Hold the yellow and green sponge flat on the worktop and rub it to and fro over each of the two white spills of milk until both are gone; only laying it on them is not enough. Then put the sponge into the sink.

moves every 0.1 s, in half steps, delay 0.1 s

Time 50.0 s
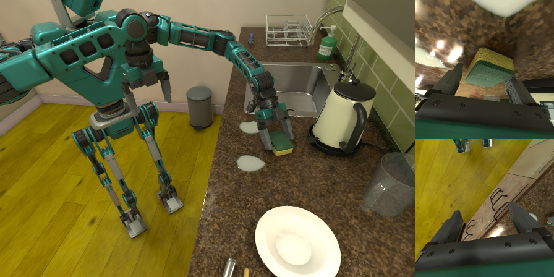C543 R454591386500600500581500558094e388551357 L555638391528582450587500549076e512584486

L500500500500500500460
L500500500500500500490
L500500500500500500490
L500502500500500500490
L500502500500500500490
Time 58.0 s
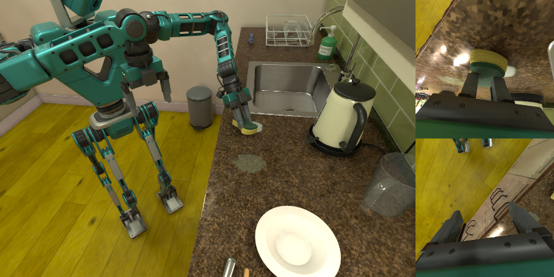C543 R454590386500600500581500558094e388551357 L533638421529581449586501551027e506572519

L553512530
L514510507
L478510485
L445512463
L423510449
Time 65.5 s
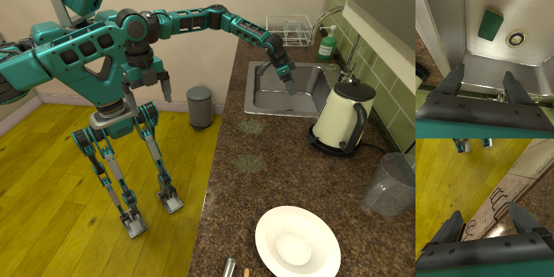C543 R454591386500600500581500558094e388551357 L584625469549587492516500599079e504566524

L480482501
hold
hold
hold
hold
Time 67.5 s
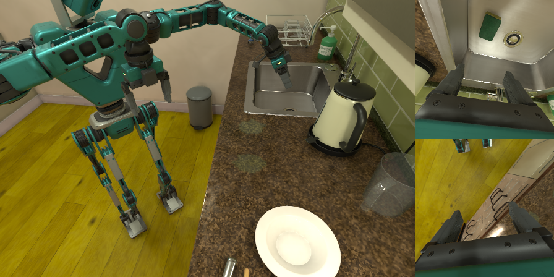C543 R454591386500600500581500558094e388551357 L580622469549587492516500599079e502565526

done
